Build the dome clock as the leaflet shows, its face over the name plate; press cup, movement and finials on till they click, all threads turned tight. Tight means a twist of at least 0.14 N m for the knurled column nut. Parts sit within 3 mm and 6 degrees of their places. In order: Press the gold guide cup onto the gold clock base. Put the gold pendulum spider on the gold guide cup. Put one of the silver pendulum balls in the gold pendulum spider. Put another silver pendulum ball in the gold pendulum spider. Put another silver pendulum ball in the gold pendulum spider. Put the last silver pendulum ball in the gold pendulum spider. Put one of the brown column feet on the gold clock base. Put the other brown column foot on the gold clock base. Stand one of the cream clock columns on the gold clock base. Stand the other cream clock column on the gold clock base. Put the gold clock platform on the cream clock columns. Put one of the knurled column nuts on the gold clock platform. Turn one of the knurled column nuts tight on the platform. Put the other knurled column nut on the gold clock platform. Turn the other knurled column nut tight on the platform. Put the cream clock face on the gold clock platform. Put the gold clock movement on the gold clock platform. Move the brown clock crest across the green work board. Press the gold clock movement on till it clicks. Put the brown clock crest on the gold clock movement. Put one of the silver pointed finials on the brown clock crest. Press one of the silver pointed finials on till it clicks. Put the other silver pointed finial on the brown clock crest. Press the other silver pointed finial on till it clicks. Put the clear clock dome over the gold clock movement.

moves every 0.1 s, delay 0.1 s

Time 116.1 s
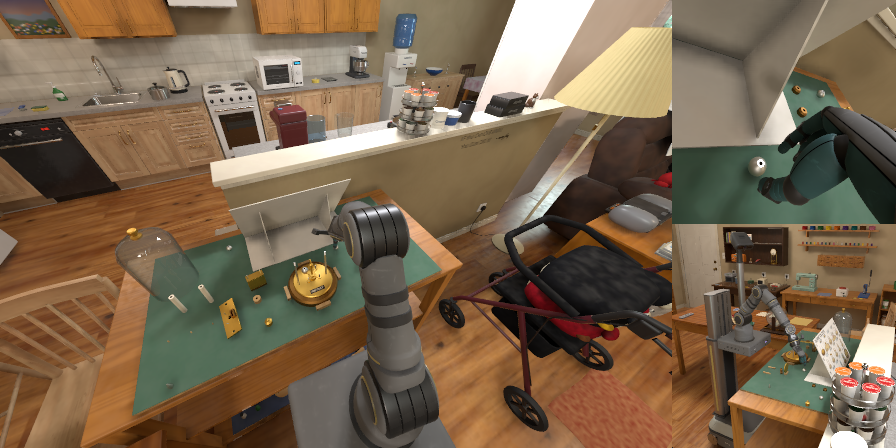C543 R502662397484599505531500595020t512517604i512562605m505536562e516563311

hold
hold
R500500500
hold
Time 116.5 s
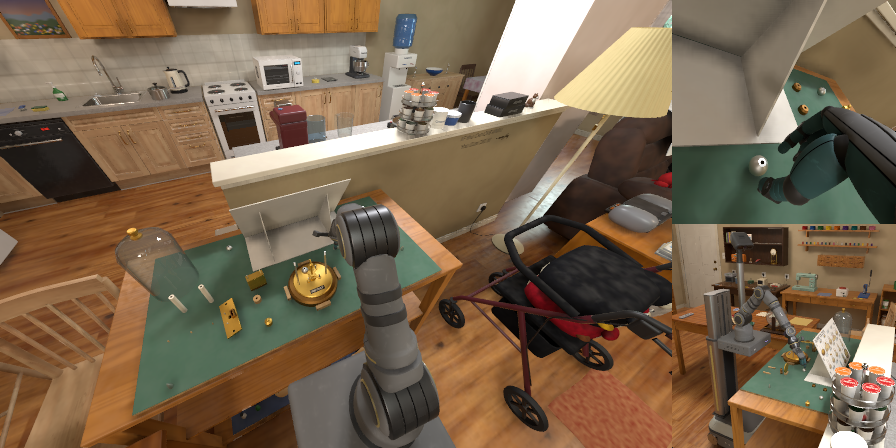C543 R502664398484599506531500595020t512517604i512562605m505536562e513565312

R499503501
R498508502
R498514504
R498517505
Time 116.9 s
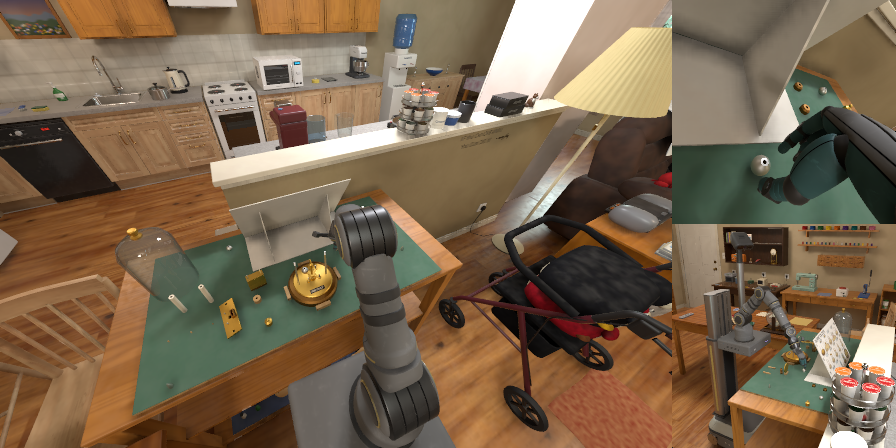C543 R502665398484599505531500595020t512517604i512562605m505536562e512566313

R498518504
R499515503t501504500i501496500
R500510501t500502500i500498500
R500505501t500504500i500496500
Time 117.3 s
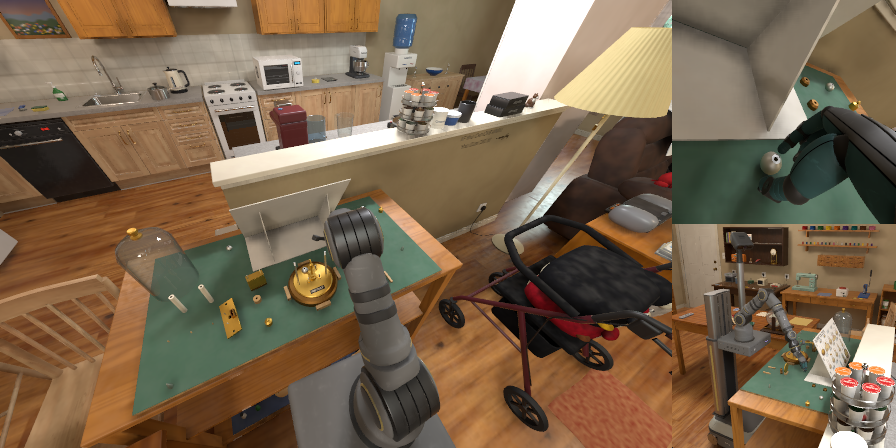C543 R501671399484599505531500595018t512518604i513561605m505536562e508569315

Rt500503500i500496500
Rt500503500i500496500
Rt500503500i500496500
R500500500t500503500i500496500
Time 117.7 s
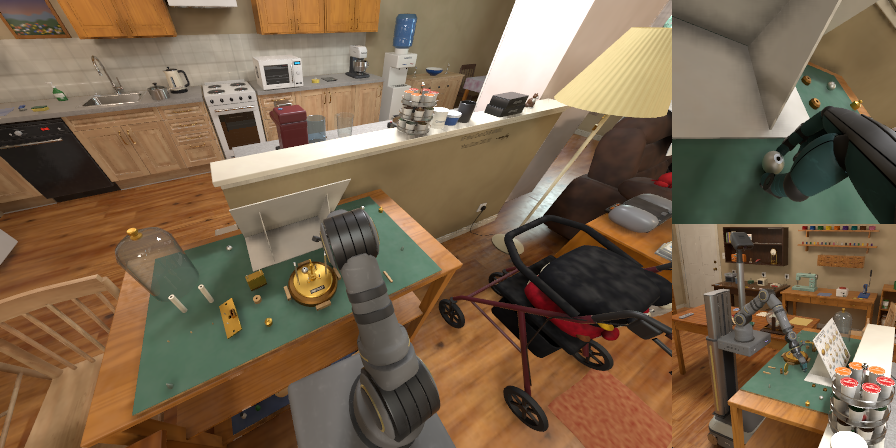C543 R501671399484599506531500595012t513522604i513557605m505536562e506570315

Rt500503500i500495500
Rt501500500i500499500
Rt501504499i501495498
Rt501509498i502491497m500500498
R500496500t500510497i501490497m500500497
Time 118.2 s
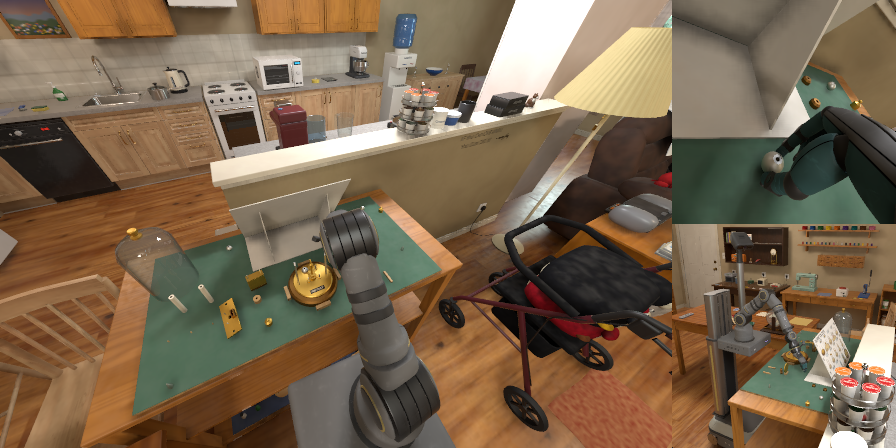C543 R501671399484599506531500595010t513522604i513555605m505536562e506570315

R500487500t501511497
R500473498500502500500m500500497
R499456495500506500500m500500497
R497444488500510500500
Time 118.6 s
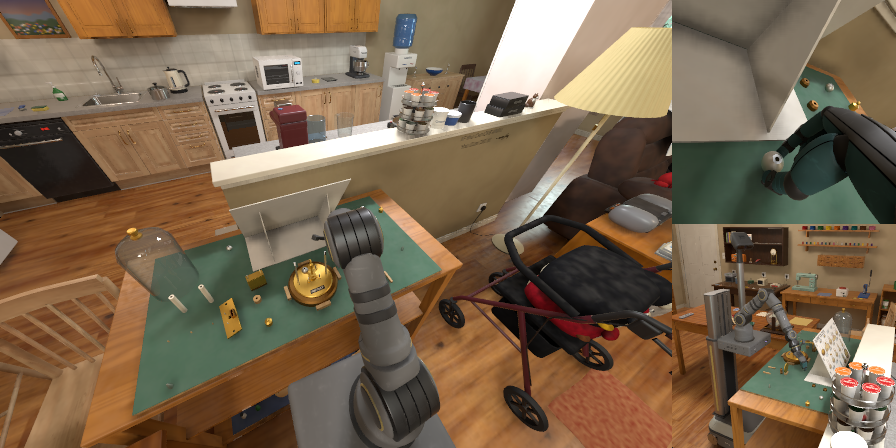C543 R501669399484599506532500595009t513524604i513554605m506536559e509568314

R494437481500515500500m500500497e521469464
R491436472499519500500
R489438464499523500500
R487442457499526500500m500501498
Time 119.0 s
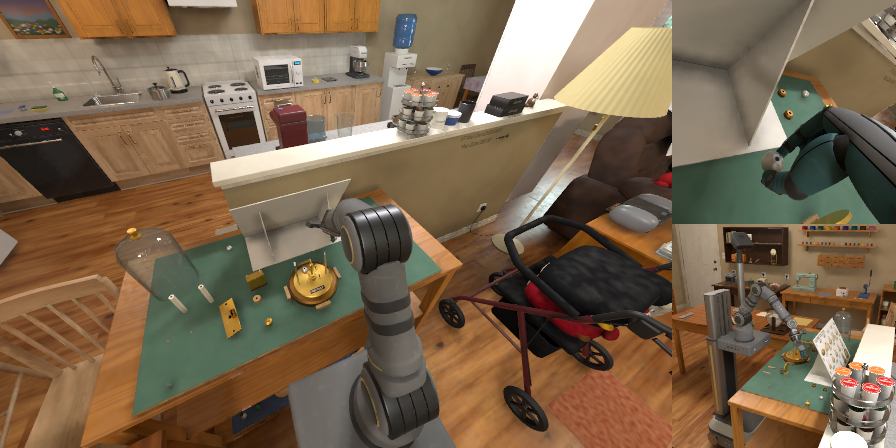C543 R499651394485599508544499590009t513524604i513554605m506536555e516559305

R485447451499527500500
R483455446499528500500
R481466440499528500500
R481482440499526500500
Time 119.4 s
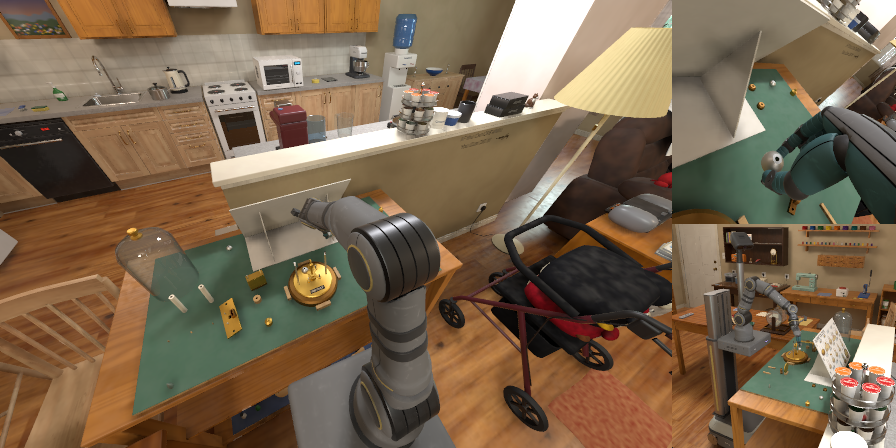C543 R495634381487598512567500574009t513524604i513554605m506537553e517553291

R482501444500523500500
R486519454500520499500
R490535467499517499500
R493544478499514499500
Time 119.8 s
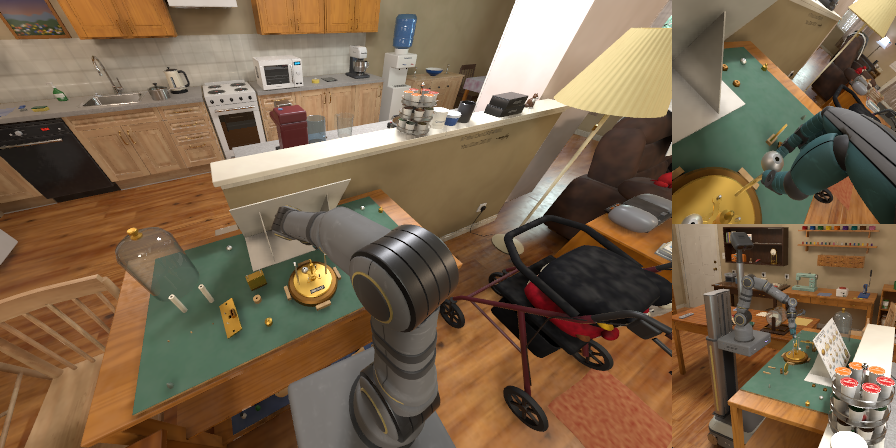C543 R490631363490598515584500555009t513524604i513554605m506537553e518551284

R496549487499510500500
R498546493
R500538497
R500526498
